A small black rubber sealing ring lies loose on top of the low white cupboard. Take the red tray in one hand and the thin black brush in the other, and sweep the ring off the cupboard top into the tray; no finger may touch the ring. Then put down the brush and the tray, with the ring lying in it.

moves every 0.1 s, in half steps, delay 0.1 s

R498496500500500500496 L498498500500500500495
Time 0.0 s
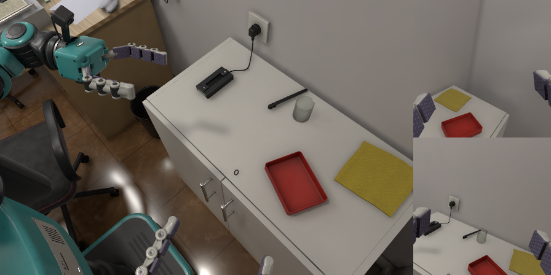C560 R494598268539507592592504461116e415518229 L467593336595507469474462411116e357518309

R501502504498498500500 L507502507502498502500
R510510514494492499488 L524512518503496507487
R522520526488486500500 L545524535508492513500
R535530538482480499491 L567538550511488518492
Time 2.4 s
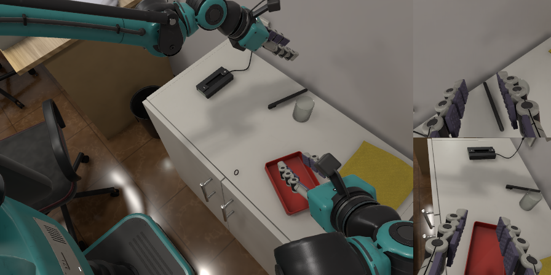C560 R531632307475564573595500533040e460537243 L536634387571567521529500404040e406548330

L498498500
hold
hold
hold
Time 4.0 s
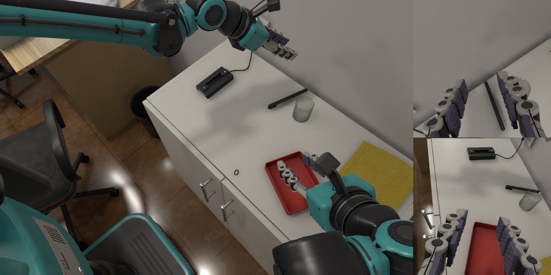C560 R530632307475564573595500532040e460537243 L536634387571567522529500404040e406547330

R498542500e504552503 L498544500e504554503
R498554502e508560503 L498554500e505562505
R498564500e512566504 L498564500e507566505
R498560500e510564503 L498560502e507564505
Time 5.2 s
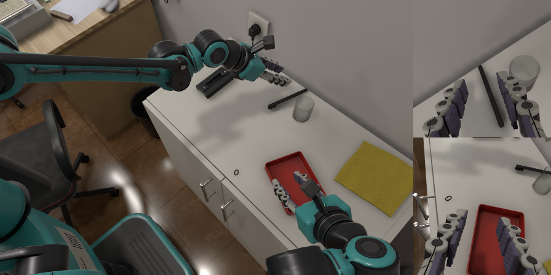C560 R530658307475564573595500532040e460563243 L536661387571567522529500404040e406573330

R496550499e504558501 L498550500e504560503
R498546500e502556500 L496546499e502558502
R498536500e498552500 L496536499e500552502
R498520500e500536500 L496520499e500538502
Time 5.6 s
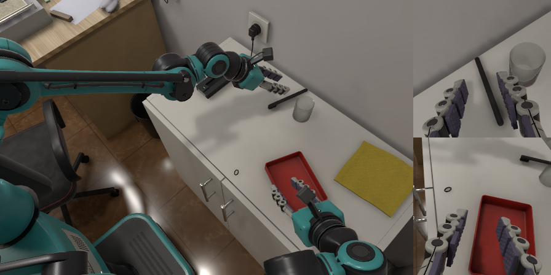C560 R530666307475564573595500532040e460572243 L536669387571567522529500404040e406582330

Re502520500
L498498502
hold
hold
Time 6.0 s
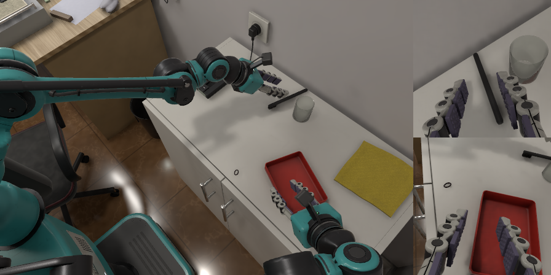C560 R530670307475564573595500532040e459576243 L536672387571567522529500404040e405586330

hold
hold
R492514513 L506512501500502500495
R488530525 L516528504
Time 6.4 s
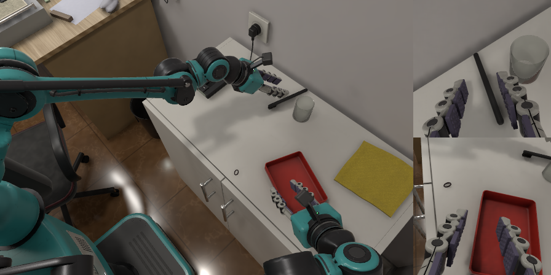C560 R530670307475564573595500532040e459576243 L536673387571567522529500404040e406586330

R485546534 L529548508
R485550534 L535558511498502500500
R488546527 L529554508
R491542517 L521544505
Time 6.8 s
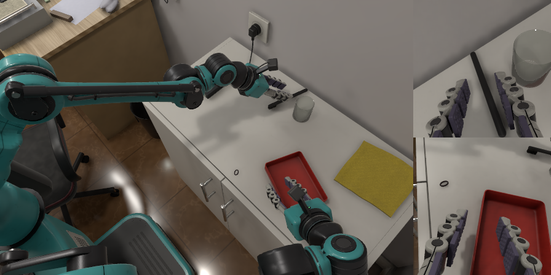C560 R528678312475564573595500532040e462578246 L541681389571567521528500404035e410593332

R495536509 L512534504
R495532505 L506526501
R495522503 L502518502
R496512501 L498510500
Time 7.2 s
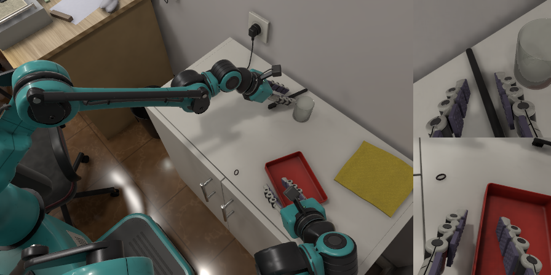C560 R528685314475564573595500532040e465582248 L544687389571567521528500404035e414599333

hold
L496498499
R498498500
R498498500500500500460 L498496502500500500465
hold
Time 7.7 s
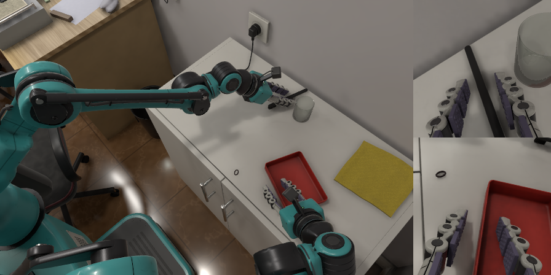C560 R527686314475564573595500532040e466583248 L543688389571567521528500404035e414600334

hold
hold
R498496502
hold
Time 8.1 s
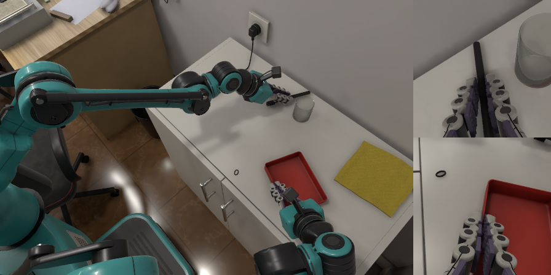C560 R528686314475564573595500532002e466583248 L543688389571567521528500404010e414600334

hold
hold
R492476497500498500500 L490476497
R482456495500496500500 L479458495
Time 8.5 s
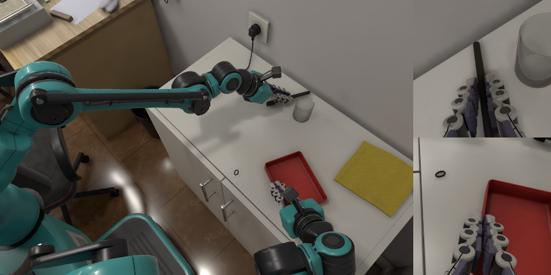C560 R528686314475564573595500532001e466583248 L543688389571567521528500404010e414600334

R456444485500492500500 L451444487500502498500
R425448477500486500500 L422446478500506498500
R400466469500480500500 L400460467500512498500
R384480464500476500500 L389474455498516498500
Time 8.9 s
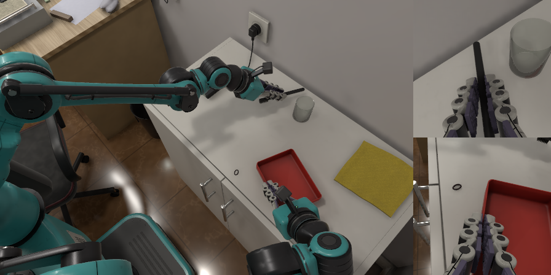C560 R520679311471564571593500537001e461577246 L535681387572566520526500404010e409591332

R378492462500474500500 L391488441498524498500
R376496461500474500500 L400494426498532498500
R374498461500474500500 L412496414498538498500
R376498461500474502500 L423496408499542496500
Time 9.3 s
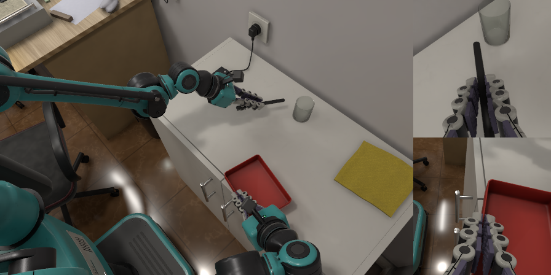C560 R500677305462564567587500550001e453571244 L518679377575565509513499401010e398580329

R376500461500472502500 L431498407499544496500
R382506462500474502500 L433498405499544496500
R403524469500478500500 L433498405499544496500
R428544479500484500500 L431498405499544496500
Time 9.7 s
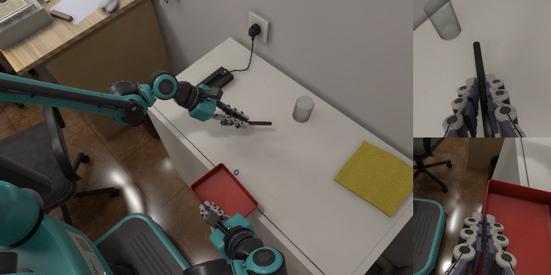C560 R480678299453564561579500562001e446567243 L506679361577563491489499401010e392574327

R461564490 L429502408499544496500
R486574500 L428508416499540496500
R500570502 L435510434498532498500
R502556502498498500500 L449508452498524498500
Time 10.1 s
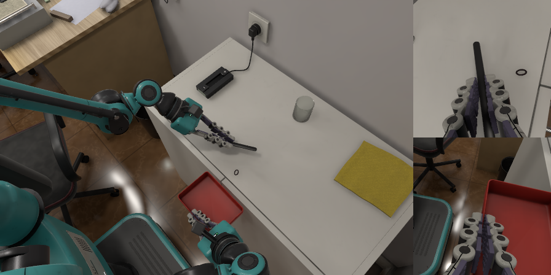C560 R473689297449563558575500566001e452571245 L494680346574561473466500406010e388572326

R500532502 L468504471
R500514502
hold
hold
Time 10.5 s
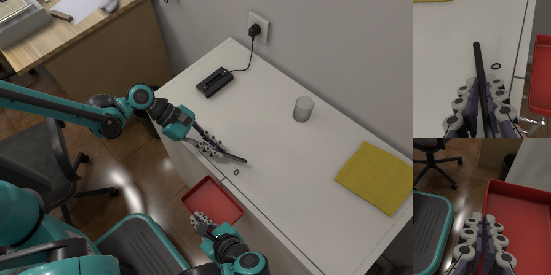C560 R474695297449564557575500566001e458576247 L489681341572561467459500409010e387571326

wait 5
L500498500
hold
hold
hold
hold
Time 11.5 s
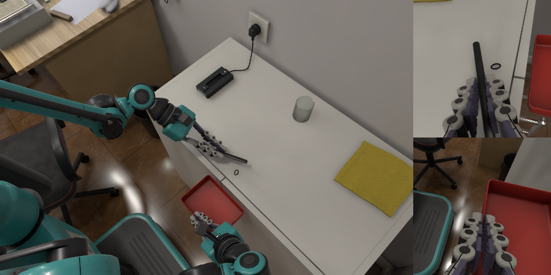C560 R474695297449564557575500566001e459576247 L490681341572561467459499409010e387571326

R503496505 L516498490
R507496509 L537500481
R507496509 L559502470
L568504468
L572502464
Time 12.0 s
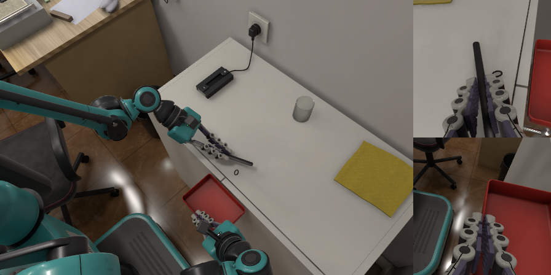C560 R475695298449564557575501566001e459576248 L495682339572561467459499409010e390572325

L572502464
L572502466
L566506467
L548514475
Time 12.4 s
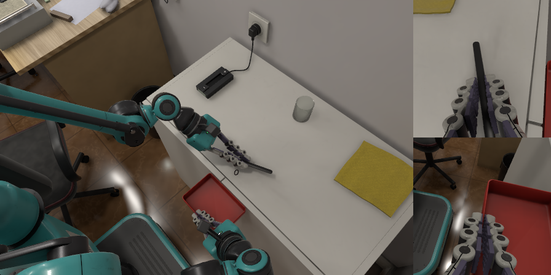C560 R475695299449564557575500566001e459576248 L507683333572561467459499409010e396576323

L529522484
L509524491499500496500
L497518491497500493500
L487510480497504493500
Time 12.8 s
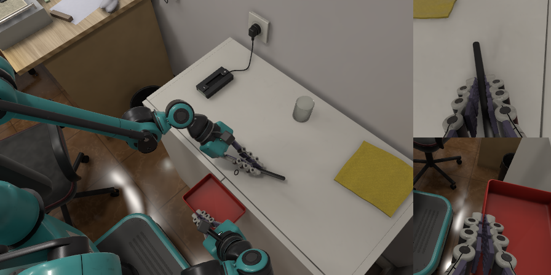C560 R475695299449564557575500566001e459576248 L514686330572561467459499409010e402580323

L479502465497508495500
L473500451499512496500
L471498447499516496500
L473498449498518498500
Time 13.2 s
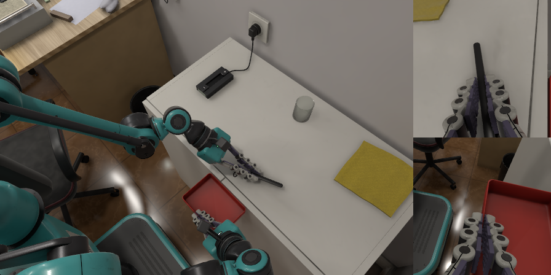C560 R475695299449564557575500566001e459576248 L512688325573558464456499410010e402580322

L476498456496516497500
L475498462497514495500
L475498464495514493500
L475498466495514491500
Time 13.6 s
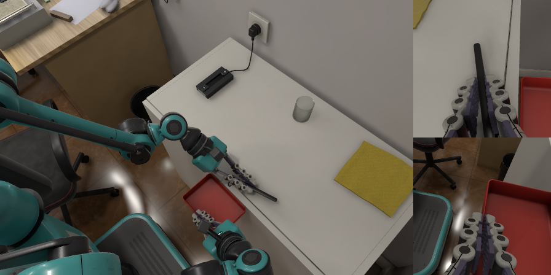C560 R475695299449564557575500566001e459576248 L508688317570557457448499415009e402580321

L474500468493514491500
L474498468495514495500
L476494470496514497500
L480480485500510502500
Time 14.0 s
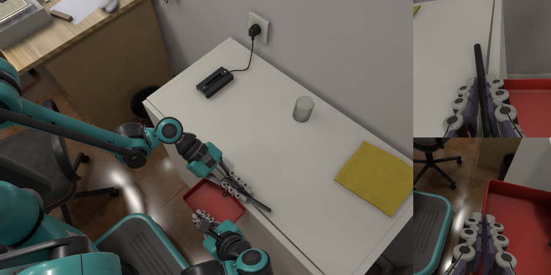C560 R475695299449564557575500566001e459576248 L504688313569553451442500419009e403580321

L485466506503504505500
L486458526
L485464534504500503500
L488476528
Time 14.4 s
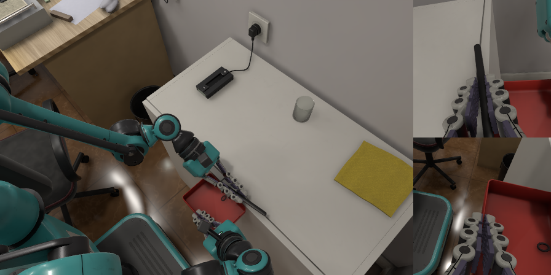C560 R475695299449564557575500566001e459576248 L501684311566554448438499422009e399577321

hold
hold
hold
L495484509
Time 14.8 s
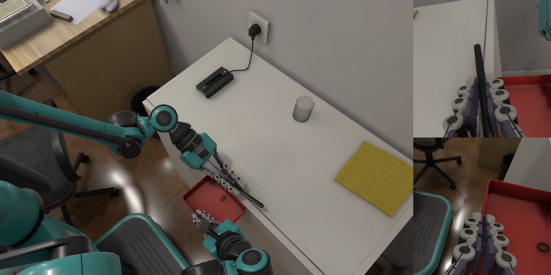C560 R475695299449564557575500566001e459576248 L500682315565555448438500422009e397576321

L489474523502500502500
L479468543
R496494499 L473470561502500502500
R489484492 L466482578502500502500
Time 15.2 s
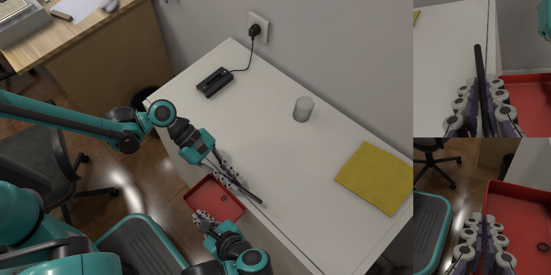C560 R475695299449564557575500566001e459576248 L499679317565556448438500422009e394574321

R482470487 L463492587504500503500
R482446485 L460502593503500505500
R489426490 L460504593503500505500
R512416502 L460506595503500505500
